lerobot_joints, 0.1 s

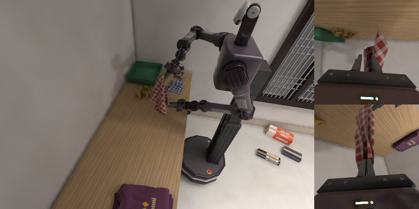R joints 83 44 -86 122 -53 -25 117, 485 4 429, 47 48 -74, -66 74 6, 3. L joints -34 -6 -24 99 11 4 -15, 414 15 186, 92 -20 -34, 21 98 0, 28. Torso joints 940. Base. Camera 339 985 1145, 13 -70 -70, -98 -21 2
{"right_j1.pos": 82.9, "right_j2.pos": 43.5, "right_j3.pos": -85.8, "right_j4.pos": 121.9, "right_j5.pos": -53.4, "right_j6.pos": -25.3, "right_j7.pos": 117.1, "right_grip.pos": 3, "left_j1.pos": -34.1, "left_j2.pos": -6.0, "left_j3.pos": -24.2, "left_j4.pos": 98.8, "left_j5.pos": 10.9, "left_j6.pos": 4.0, "left_j7.pos": -14.8, "left_grip.pos": 25, "t1.pos": 939.5, "forward.pos": 0.0, "left.pos": 0.0, "turn_left.pos": 0.0}

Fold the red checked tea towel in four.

{"right_j1.pos": 82.9, "right_j2.pos": 43.5, "right_j3.pos": -85.8, "right_j4.pos": 121.9, "right_j5.pos": -53.3, "right_j6.pos": -25.3, "right_j7.pos": 117.1, "right_grip.pos": 0, "left_j1.pos": -32.1, "left_j2.pos": -6.7, "left_j3.pos": -23.8, "left_j4.pos": 97.0, "left_j5.pos": 10.8, "left_j6.pos": 3.6, "left_j7.pos": -14.7, "left_grip.pos": 25, "t1.pos": 939.6, "forward.pos": 0.0, "left.pos": 0.1, "turn_left.pos": 0.0}
